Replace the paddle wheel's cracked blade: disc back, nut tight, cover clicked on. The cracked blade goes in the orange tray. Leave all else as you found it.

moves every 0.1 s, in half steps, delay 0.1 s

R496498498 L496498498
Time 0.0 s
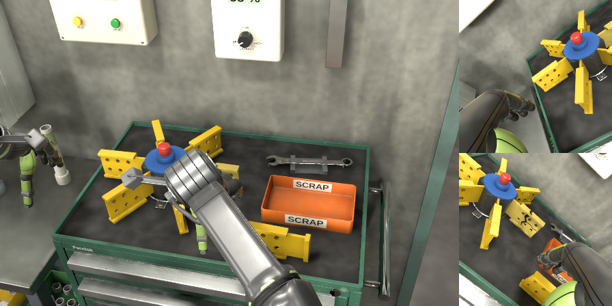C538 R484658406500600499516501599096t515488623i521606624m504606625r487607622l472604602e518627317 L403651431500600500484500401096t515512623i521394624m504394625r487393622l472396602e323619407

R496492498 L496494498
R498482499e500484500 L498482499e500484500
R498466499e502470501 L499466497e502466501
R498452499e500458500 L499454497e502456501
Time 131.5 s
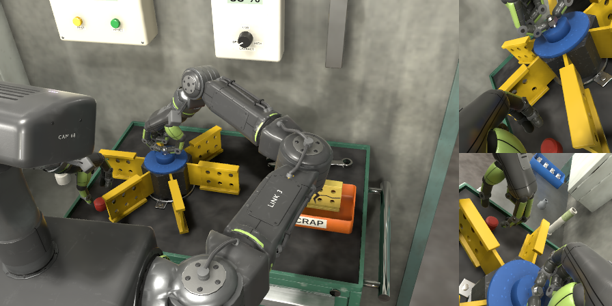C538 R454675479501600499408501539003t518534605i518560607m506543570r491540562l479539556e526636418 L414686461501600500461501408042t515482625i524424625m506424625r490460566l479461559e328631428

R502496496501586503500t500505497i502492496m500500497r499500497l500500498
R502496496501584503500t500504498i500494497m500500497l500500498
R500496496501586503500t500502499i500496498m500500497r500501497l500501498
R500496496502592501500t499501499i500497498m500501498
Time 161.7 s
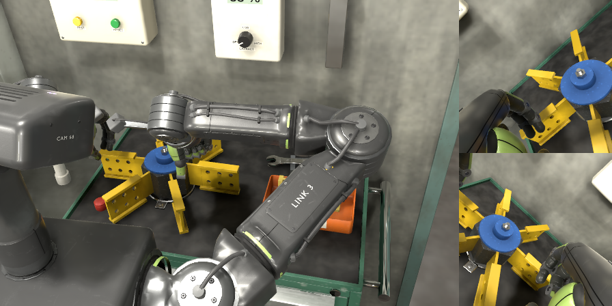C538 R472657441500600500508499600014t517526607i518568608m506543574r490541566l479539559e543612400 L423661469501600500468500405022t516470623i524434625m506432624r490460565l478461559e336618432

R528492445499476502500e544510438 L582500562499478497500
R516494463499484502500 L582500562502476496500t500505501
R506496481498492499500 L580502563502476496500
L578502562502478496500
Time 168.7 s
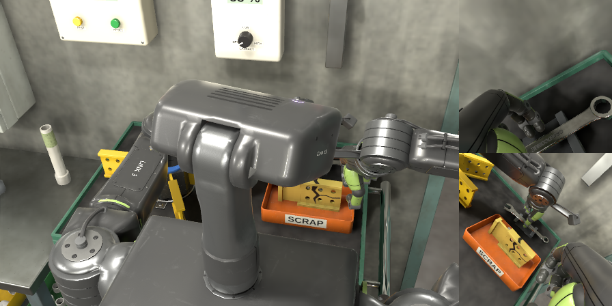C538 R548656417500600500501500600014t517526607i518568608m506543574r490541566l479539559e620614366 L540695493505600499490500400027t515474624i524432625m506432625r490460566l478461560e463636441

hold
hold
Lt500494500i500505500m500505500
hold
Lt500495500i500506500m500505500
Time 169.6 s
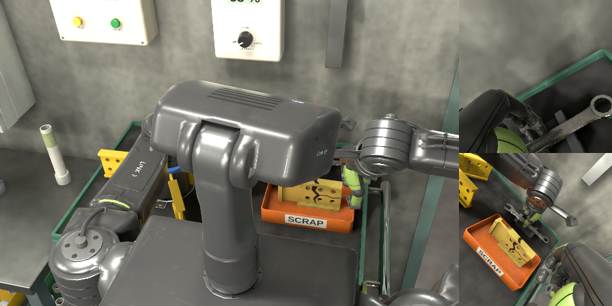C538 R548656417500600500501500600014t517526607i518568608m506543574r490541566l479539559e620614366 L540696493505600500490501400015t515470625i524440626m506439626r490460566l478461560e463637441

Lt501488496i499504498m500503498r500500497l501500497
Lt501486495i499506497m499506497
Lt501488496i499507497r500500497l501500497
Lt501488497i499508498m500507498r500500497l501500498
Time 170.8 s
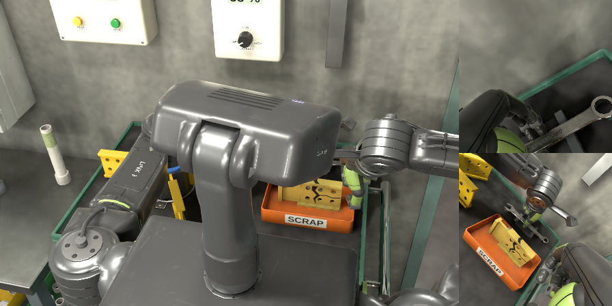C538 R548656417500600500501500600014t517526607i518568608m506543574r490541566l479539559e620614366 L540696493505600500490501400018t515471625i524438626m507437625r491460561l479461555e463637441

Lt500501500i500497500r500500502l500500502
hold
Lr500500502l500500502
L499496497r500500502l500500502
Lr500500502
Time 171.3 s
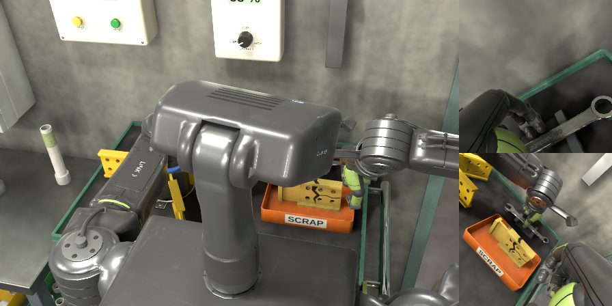C538 R548656417500600500501500600014t517526607i518568608m506543574r490541566l479539559e620614366 L540696493505600500490501400023t515472624i524434626m507434625r491460563l479461557e463637441

Ll500500502
L496496498t500494500i500506500m500505500r499500502
hold
Lt500495500i500506500m500505500r500500501
Lt500499500i500502500m500501500
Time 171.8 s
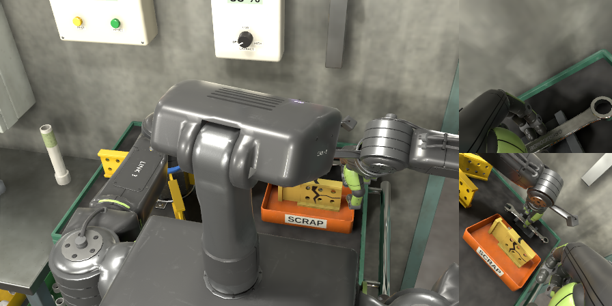C538 R548656417500600500501500600014t517526607i518568608m506543574r490541566l479539559e620614366 L540696493505600500490501400016t515469625i524438626m507438625r490460566l478461560e463636441

Lt501494498i499503499m500502499r500500499l501500499
Lt501488496i499505498m499504498r500500497l501500497
Lt501485495i499506497m499506497
Lt501487496r500500497l501500497
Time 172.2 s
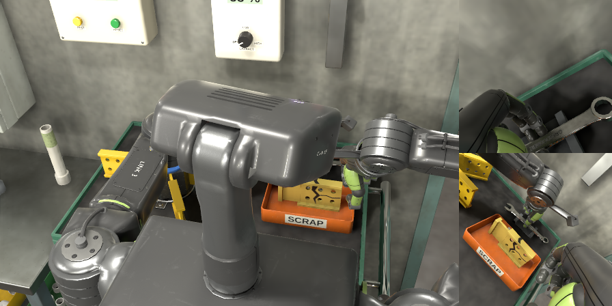C538 R548656417500600500501500600014t517526607i518568608m506543574r490541566l479539559e620614366 L540696493505600500490501400014t515468624i524440626m506438625r490460565l479461559e463636441

Li499507498r500500497
Lm500506498r500500497l500500498
Lr500500497l500500498
Lt502485495i498508497m500507497r500500497l500500498
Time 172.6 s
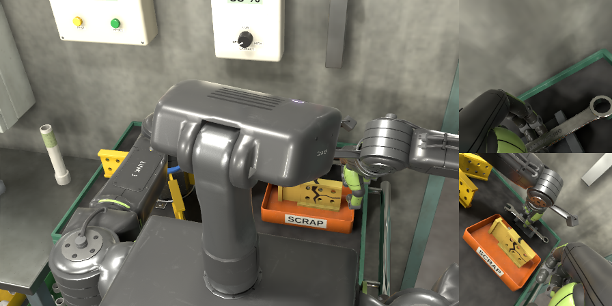C538 R548656417500600500501500600014t517526607i518568608m506543574r490541566l479539559e620614366 L540696493505600500490501400013t515467624i524440625m506439625r490460561l479461555e463636441

L496488498t502482494i498510497m500509496r500499497l500499498
L496478498l500499498
L496468498500500500500l500499498
L494462498r500499499
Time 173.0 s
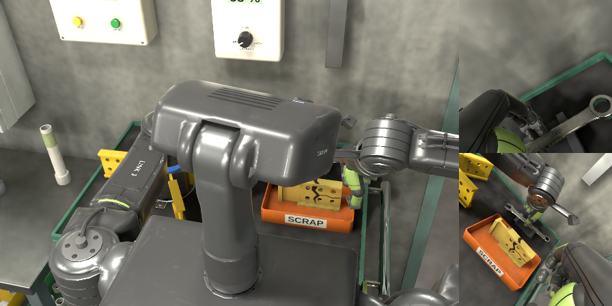C538 R548656417500600500501500600014t517526607i518568608m506543574r490541566l479539559e620614366 L540694493505600500490501400012t515467624i524440626m507439625r490460558l479460553e462635441

L487452494499496502500e498470499
L474442489499490502500e487462501
L461424485501486503500r499499499l500499499e478454501
L453408484500482504500e475448498
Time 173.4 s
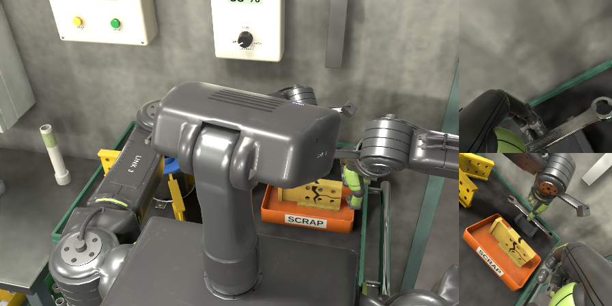C538 R548656417500600500501500600014t517526607i518568608m506543574r490541566l479539559e620614366 L538685492504600500494500400012t515467624i524440626m507439625r491459557l478459551e460630441

L445406481498480506500e474448495
L440410476498478506500e470448494
L424430474499474506500
L409452469499472506500
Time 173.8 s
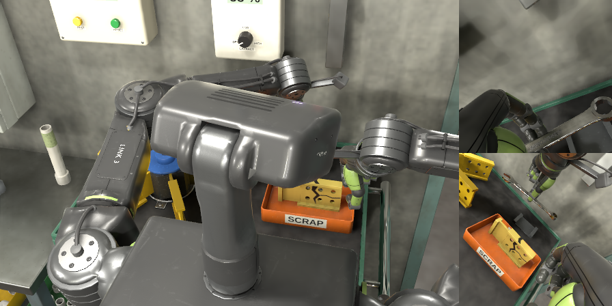C538 R548655417500600500501500600014t517526607i518568608m506543574r490541566l479539559e620614366 L527666489501600500508500400012t515467624i524440626m507439625r490458556l478458551e453618440

L399476467498472506500
L393488465498470506500
L394494463498470506500e432488490
L396494464498470506500e432484486
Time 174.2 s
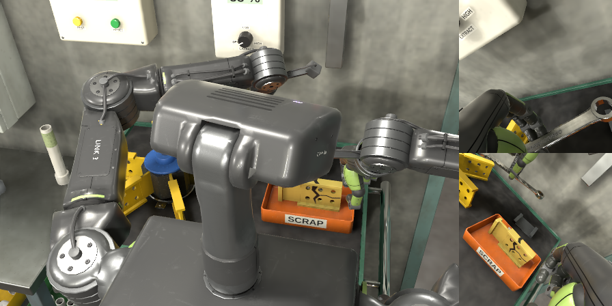C538 R548656417500600500501500600014t517526607i518568608m506543574r490541566l479539559e620614366 L506659482497600500529501404012t515467624i524440626m507439625r490458556l478458551e439614439

L396494464497470507500e433472478
L396494464497470507500e436454468
L394494463496470505500e436452461
L393494465496470505500e438456458
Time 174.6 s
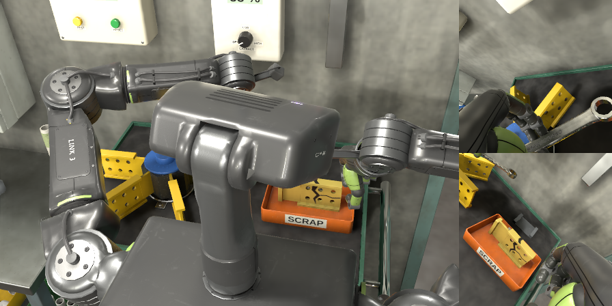C538 R548656417500600500501500600014t517526607i518568608m506543574r490541566l479539559e620614366 L484658475494600498549501413012t515467624i524440626m507439625r490458556l478458551e424607434

L395494465496470505500e439468459
L395494465496470505500e440476457
L395494465496470505500e438484456
L398494464496472505500e437500460
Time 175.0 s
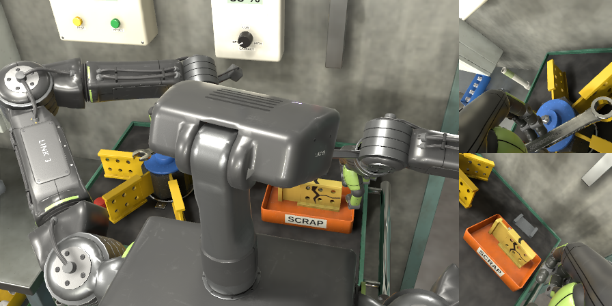C538 R548656417500600500501500600014t517526607i518568608m506543574r490541566l479539559e620614366 L461657467492599494567501426012t515467624i524440626m507439625r490458556l478458551e410600425

L410494467496474505500e443512466
L424498474494478504500e454514471
L453508484497486503500
L482516492
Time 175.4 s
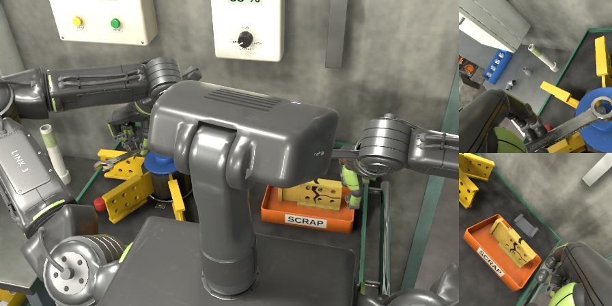C538 R547656417500600500501500600014t517526607i518568608m506543574r490541566l479539559e620614366 L441657461491599489580501440012t515467624i524440626m507439625r490458556l478458551e397601417

L497512497
hold
hold
hold
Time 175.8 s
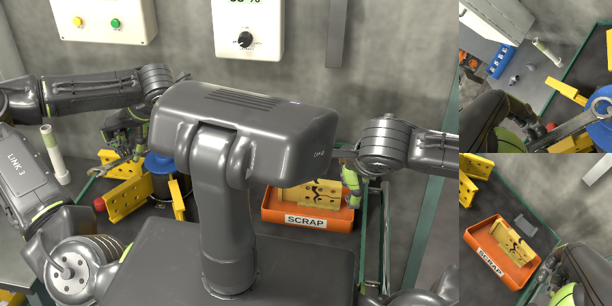C538 R548656417500600500501500600014t517526607i518568608m506543574r490541566l479539559e620614366 L439659460491599489581501442012t515467624i524440626m507439625r490458556l478458551e396603416

hold
hold
L503498497
hold
hold
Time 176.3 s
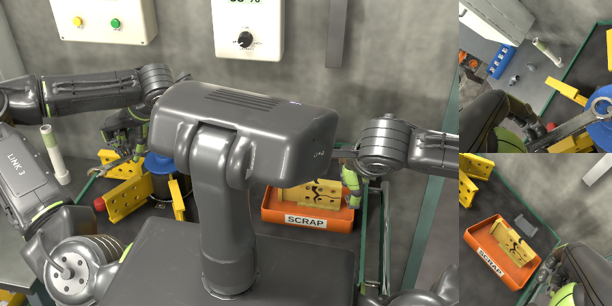C538 R548655417500600500501500600014t517526607i518568608m506543574r490541566l479539559e620614366 L439659460490599489581501442012t515467624i524440626m507439625r490458556l478458551e396603416

hold
L502504501499496502500
L503512503500494504500t503482494r500499500
L503516503500496504500
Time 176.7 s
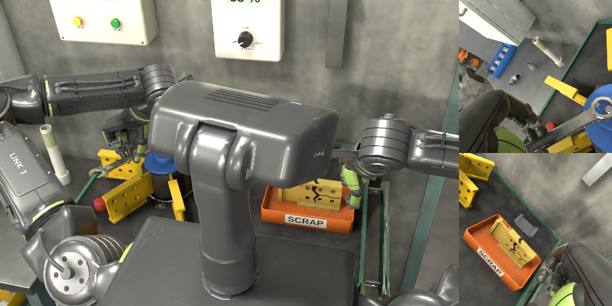C538 R548655417500600500501500600014t517526607i518568608m506543574r490541566l479539559e620614366 L439660460490599488582502443012t515467624i524440626m507439625r490458556l478458551e396603417

L504514502
L501508498
hold
hold
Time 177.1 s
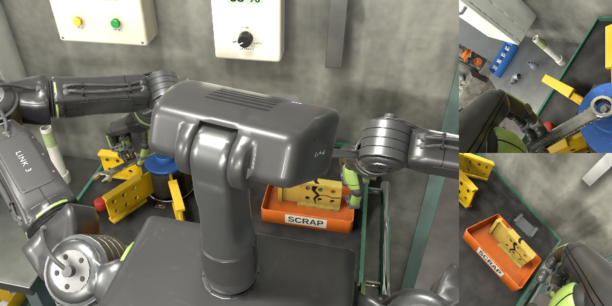C538 R548656417500600500501500600014t517526607i518568608m506543574r490541566l479539559e620614366 L440663461488599488583503444012t515467624i524440626m507439625r490457556l478458551e398603419

hold
L504500502
L506502502501502498500
L504504502
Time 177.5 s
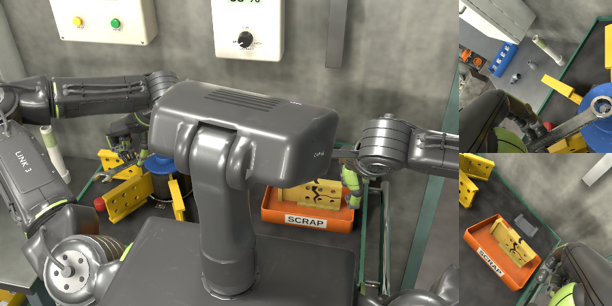C538 R548655417500600500501500600014t517526607i518568608m506543574r490541566l479539559e620614366 L440664461489599488583503444012t515467624i524440626m507439625r490457556l478458551e398603419

L501504498
hold
L500498496
L500498496
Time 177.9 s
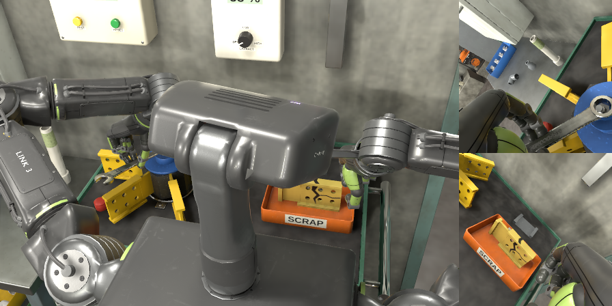C538 R548656417500600500501500600014t517526607i518568608m506543574r490541566l479539559e620614366 L440665461489599489582503443012t515467624i524440626m507439625r490457556l478458551e398604419

L498498495
L498498495
L498498495
L498504495506500496500
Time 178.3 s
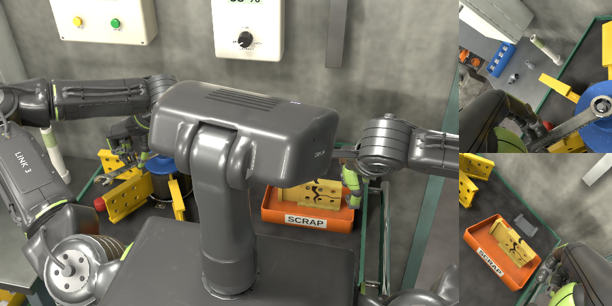C538 R548656417500600500501500600014t517526607i518568608m506543574r490541566l479539559e620614366 L440665461489599489582503443012t515467624i524440626m507439625r490457556l478458551e398604419

L497510492512500492500
L495512491516500489500
L495510491513500490500
L497510492510500491500
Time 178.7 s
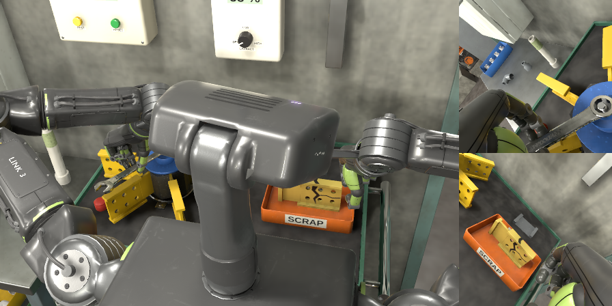C538 R548656417500600500501500600014t517526607i518568608m506543574r490541566l479539559e620614366 L439668460495600497582502443012t516467624i524440626m507439625r490457556l478458551e394607417

L498508495509500495500
L500504496506500496500
L502500496
L501500498
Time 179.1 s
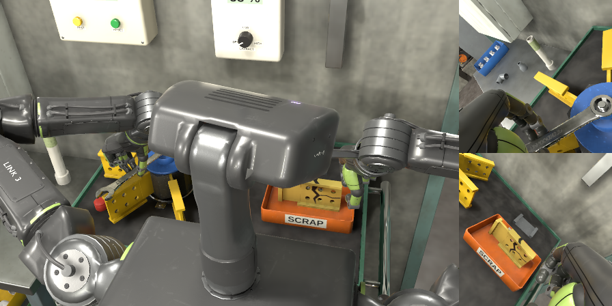C538 R548656417500600500501500600014t517526607i518568608m506543574r490541566l479539559e620614366 L439670460499600503582502443012t516467624i524440626m507439625r490457556l478458551e391609415

hold
L502498501
hold
hold
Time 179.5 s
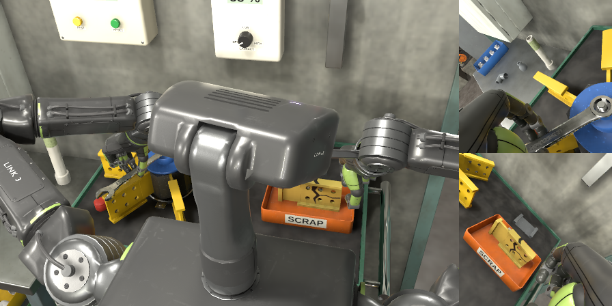C538 R548655417500600500501500600014t517526607i518568608m506543574r490541566l479539559e620614366 L439670460499600502582502443012t515467624i524440626m507439625r490457556l478458551e391609415

L503500499
L501502498503500499500
L501502498
L502502496503500499500
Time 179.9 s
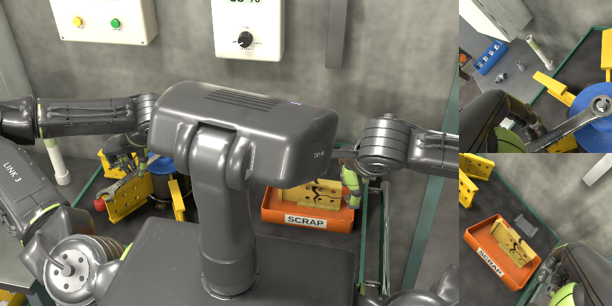C538 R547655417500600500501500600014t517526607i518568608m506543574r490541566l479539559e620614366 L439671460500600503582502443012t515467624i524440626m507439625r490457556l478458551e391610416

L502500496503500499500
L500498500501502498500
L495496507496514500500
L488496512493524501500
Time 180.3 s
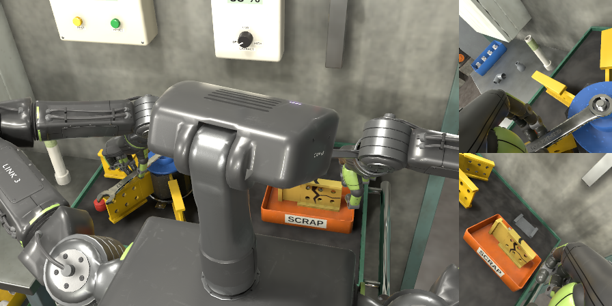C538 R548656417500600500501500600014t517526607i518568608m506543574r490541566l479539559e620614366 L439671460501600504581502442012t515467624i524440626m507439625r490457556l478458551e390610415

L487496516495526502500e478504480
L487496516497524501500
L486496518500524500500
L485498520500524500500t502485496i499506498m499505498e475528483
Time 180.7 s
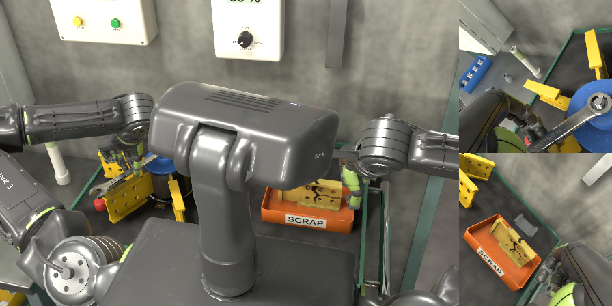C538 R548655417500600500501500600014t517526607i518568608m506543574r490541566l479539559e620614366 L436671463500600500569500428012t515469625i524441625m507441624r490457556l478458551e386612411

L482502527502528501500t501495499i500502500m500501500e473538482
L479506534502534501500t500501500i500498500m500498500e469542476
L477504534502536501500t501501499i500495500m501495500
L476502531502536501500t501500499i500493500m500493500
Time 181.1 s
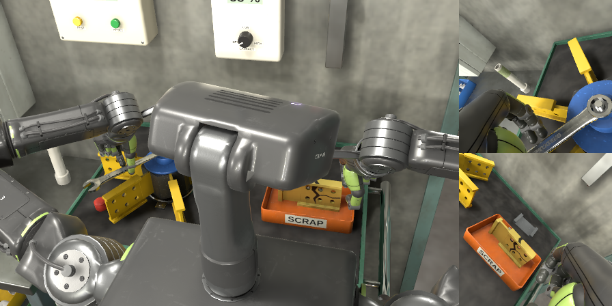C538 R548656417500600500501500600014t517526607i518568608m506543574r490541566l479539559e620614366 L433672468500600500551500414021t514477626i524441625m507440624r490457556l478458551e381619407

L476502531502538501500t501495498i500493500m500494500r500501502l500501504
L475502533502538501500t500489498i500495500m499496501r500502506l500501503
L474502535502536501500t499485498r500502506l501502505
L477502538500536500500t497481497r500500502l500500503
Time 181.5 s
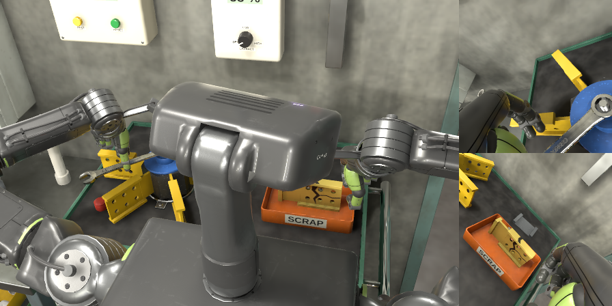C538 R548655417500600500501500600014t517526607i518568608m506543574r490541566l479539559e620614366 L430672474500600500526500403038t519487625i524433625m506433625r490459560l478459554e376625402

L481500540500538500500t495478497r500500502l500499503
L482500542503538499500t494476496r500500502l500500502
L485500546504536500500t493474495
L488500547504536502500t492472494r500500502
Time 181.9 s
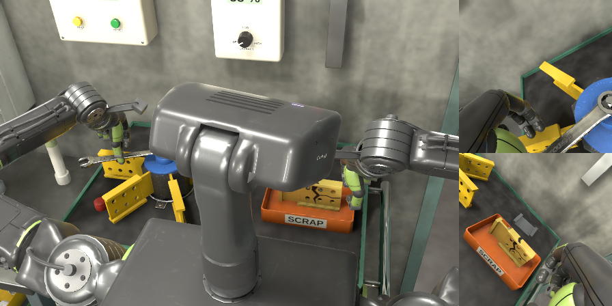C538 R548655416500600500501500600014t517526607i518568608m506543574r490541566l479539559e620614366 L427672481501600499499499400038t519486625i524433625m506433625r490459563l478460558e375627400

L497498547502538501500t493471494r500500502l501500501
R498500504 L505496548503538499500t494470493r500500502
L512494549504538500500t495470493e520478528
L515492550504538500500t495470492l500501501e522478529
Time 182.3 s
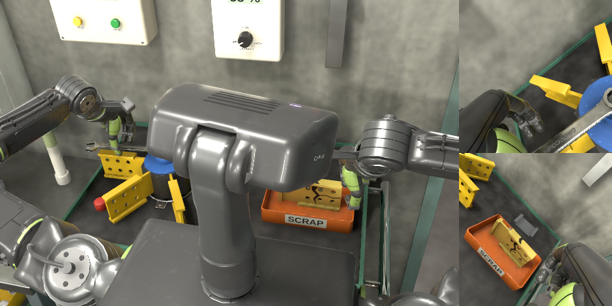C538 R547655416500600500501500600014t517526607i518568608m506543574r490541566l479539559e620614367 L427673489500600499472499404033t515481625i524433625m506433625r490460566l479460559e377626403

L520490550504538500500t496469492
L523492547503536499500t496469491
L526490542503532499500t497468490
L525490537504526500500t497468490
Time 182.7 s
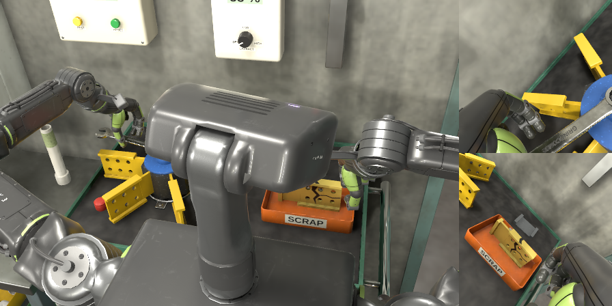C538 R547655416500600500501500600014t517526607i518568608m506543574r490541566l479539559e620614367 L430673495500600499448499414031t515479625i524433625m506433625r490460566l478461559e381623409

L519490528504516500500t497467490
L514488519t497467489
hold
L511488516503502499500t497466489
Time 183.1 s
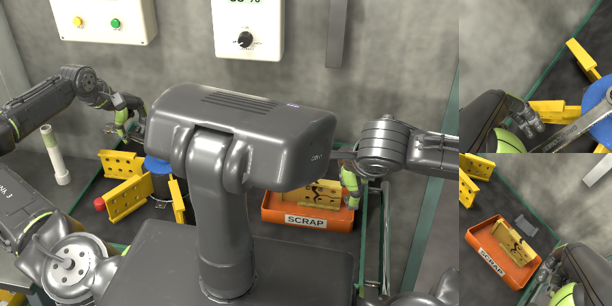C538 R547655416500600500501500600014t517526607i518568608m506543574r490541566l479539559e620614367 L432673497499600499441499419030t515478625i524433625m506433625r490460566l478461559e384623413

hold
Lt497467489
hold
L512488518503502499500
L515488520503506499500t497467488
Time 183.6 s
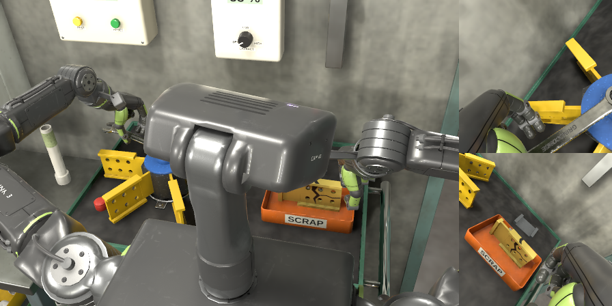C538 R547655416500600500501500600014t517526607i518568608m506543574r490541566l479539559e620614366 L432673497500600499441499420029t515477625i524433625m506433625r490460566l478461559e384623413

L518486523503510499500
L520486524503512499500
L520486524503510499500
hold
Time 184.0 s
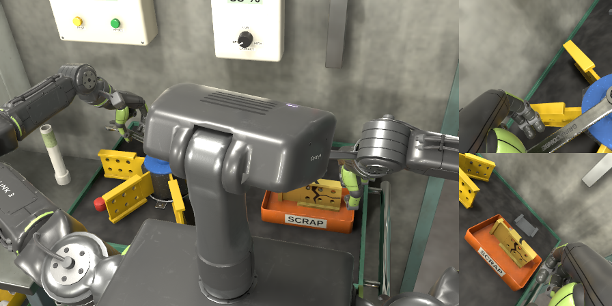C538 R547655416500600500501500600014t517526607i518568608m506543574r490541566l479539559e620614366 L433673499500600499436499423028t515476624i524433625m506433625r490460566l478461559e385623414

L516484518503504499500
hold
hold
L519484521503506499500t497468489
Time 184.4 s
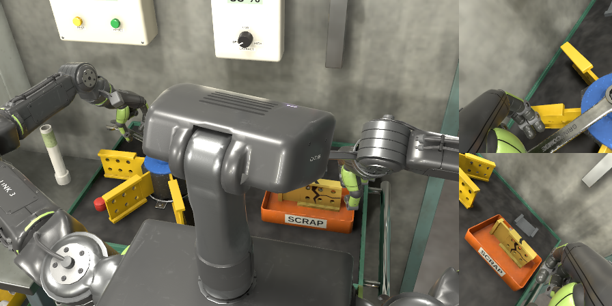C538 R547655416500600500501500600014t517526607i518568608m506543574r490541566l479539559e620614366 L433673499500600499435499424029t515477625i524433625m506433625r490460566l478461559e386623415

L523484523503510499500
L525482524503512499500t496467489
L526482526503512499500
hold
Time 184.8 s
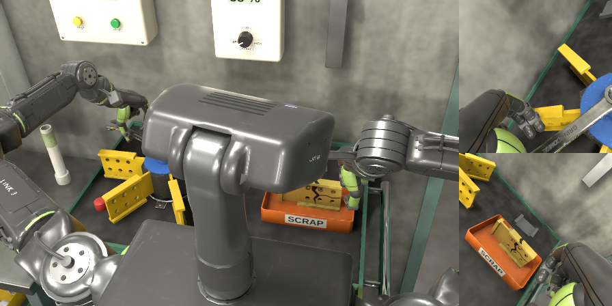C538 R547655416500600500501500600014t517526607i518568608m506543574r490541566l479539559e620614366 L434673499500600499431499428033t515481625i524433625m506433625r490460566l478461559e387623416

hold
hold
L515486515504500502500t495466490i500494500m500494500
L510488507504496502500
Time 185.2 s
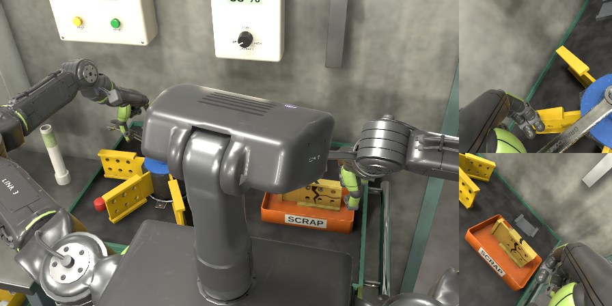C538 R547655416500600500501500600014t517526607i518568608m506543574r490541566l479539559e620614366 L435673500500600499429499429036t515484625i524433625m506433625r490460566l478461559e388623417

L506490502503492499500
L502490496503490499500
L499492493502488501500
L498492488500488500500
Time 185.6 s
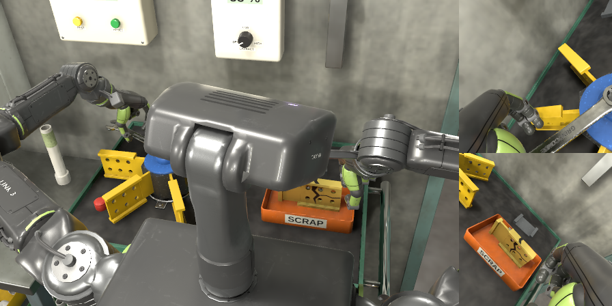C538 R547655417500600500501500600014t517526607i518568608m506543574r490541566l479539559e620614366 L434673498500600500434500425035t512478624i524427625m506427625r490460566l478461559e385623414

L505492485500490500500t499478492e489494484
L511492481500490500500t501483494e491490485
L516490479501492498500t503489496e492494488
L518490479501496498500t504493498e493498491
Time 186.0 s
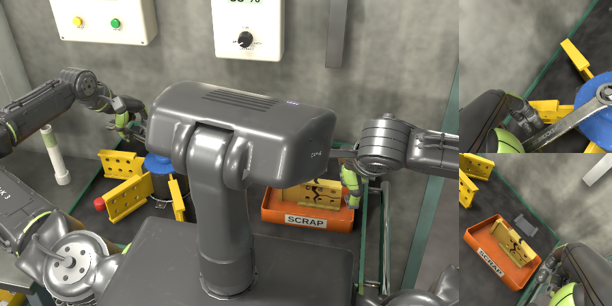C538 R547656417500600500501500600014t517526607i518568608m506543574r490541566l479539559e620614366 L433674495500600500441500419022t507465620i524427625m506427625r490460566l478461559e382623410

L513490484502498501500t505497500e497500497
Lt505501501
Lt506504502
Lt506506502
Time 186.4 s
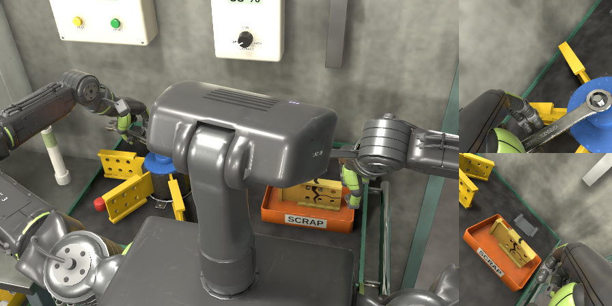C538 R548656417500600500501500600014t517526607i518568608m506543574r490541566l479539559e620614366 L435673492500600501443501418023t511465621i524427625m506427625r490460566l478461559e380623408

Lt505507502
Lt503507501
Lt502506501
Lt499506501
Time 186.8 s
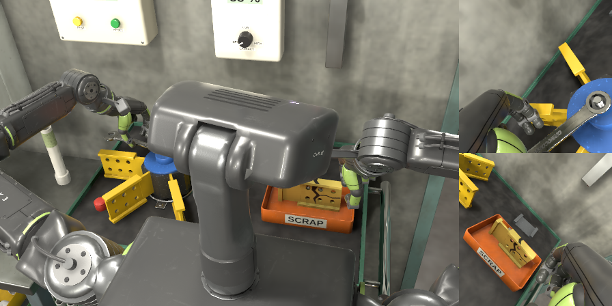C538 R547656417500600500501500600014t517526607i518568608m506543574r490541566l479539559e620614366 L435673492500600501443501418031t517473624i524427625m506427625r490460566l478461559e380623408

Lt498504500
Lt497501500i500501500m500501500
L500498496t498500500
L497498492
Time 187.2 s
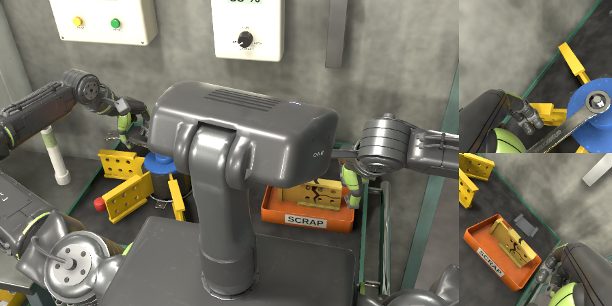C538 R547656417500600500501500600014t517526607i518568608m506543574r490541566l479539559e620614366 L435673492500600500443500418036t516479624i524427625m506427625r490460566l478461559e380623408

L496496489
L496496489
hold
hold
